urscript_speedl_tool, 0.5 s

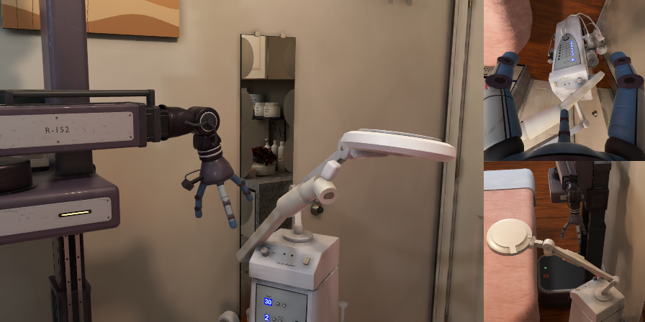R -38 326 1206, 24 96 16, -20 -11 97, 142, tips 0 -82 147, 71 41 147, -71 41 147. Camera 660, 0 16 99, 100 0 0

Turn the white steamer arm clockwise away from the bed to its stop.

speedl(in_tool([0.015, -0.006, 0.054, -0.01, -0.03, 0.00]), a=5)
rq_move(0)
set_thumb([0.000, 0.000, 0.000])
set_index([0.000, 0.000, 0.000])
set_middle([0.000, 0.000, 0.000])
